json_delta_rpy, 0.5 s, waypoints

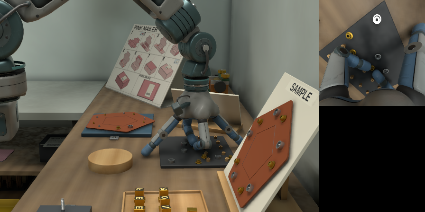R 559 -195 -2, 0 0 -100, 20 98 0, 12, tips 0 -16 127, 124 0 138, 0 15 127, -124 0 138. Base. Camera 81 -976 358, 42 87 -26, 90 -44 0

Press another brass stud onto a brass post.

{"arm": {"position": {"x": 0.2, "y": 0.0, "z": -0.6}, "rotation": {"roll": 0.0, "pitch": -0.1, "yaw": 0.0}, "grip": 0.01, "thumb": {"thumb_x": 0.0, "thumb_y": 5.0, "thumb_z": 0.0}, "index": {"index_x": -0.1, "index_y": 0.0, "index_z": 0.0}, "middle": {"middle_x": 0.0, "middle_y": -5.0, "middle_z": 0.0}, "ring": {"ring_x": 0.7, "ring_y": 0.0, "ring_z": 0.4}}, "base": {"forward": -0.1, "left": 0.0, "turn_left": 0.0}}
